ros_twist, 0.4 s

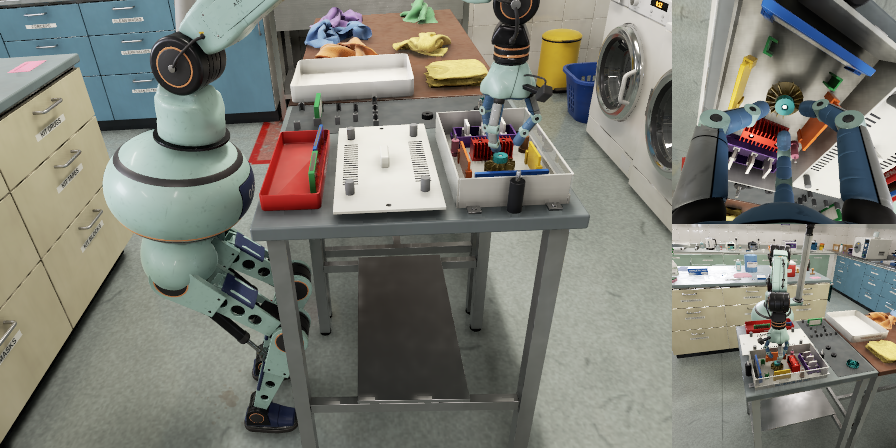R 572 -174 73, 0 0 -100, -99 10 0, 40, tips 0 -28 147, 24 14 147, -24 14 147. Base. Camera 276 -1119 513, -3 84 -54, 100 -1 -7

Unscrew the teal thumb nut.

twist: {linear: {x: -0.001, y: -0.001, z: -0.068}, angular: {x: 0.00, y: 0.00, z: 0.00}}
gripper: {position: 0.028}
thumb: {thumb_x: 0.000, thumb_y: 0.013, thumb_z: 0.000}
index: {index_x: -0.013, index_y: -0.008, index_z: 0.000}
middle: {middle_x: 0.012, middle_y: -0.009, middle_z: 0.000}
cmd_vel: {linear: {x: 0.000, y: 0.000}, angular: {z: 0.000}}
